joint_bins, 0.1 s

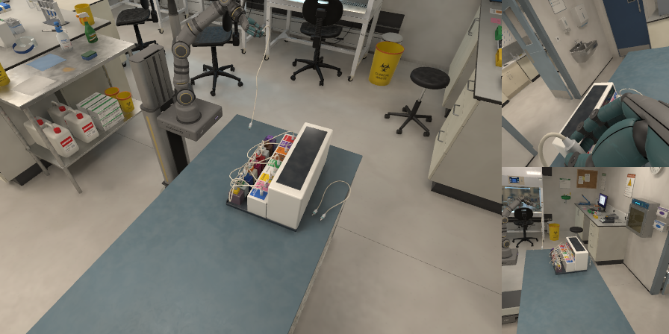R joints -45 -2 -9 59 132 -80 -51, 471 122 1418, 84 34 -42, 28 -94 -20, 9, tips 13 28 104, 20 49 105, 6 49 105. Torso joints 525. Base. Camera 1089 -1095 1977, -34 60 -72, 88 48 -1

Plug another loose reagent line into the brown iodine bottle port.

122 128 136 125 132 123 144 0 128 128 128 128 128 128 128 128 128 128 128 128 128
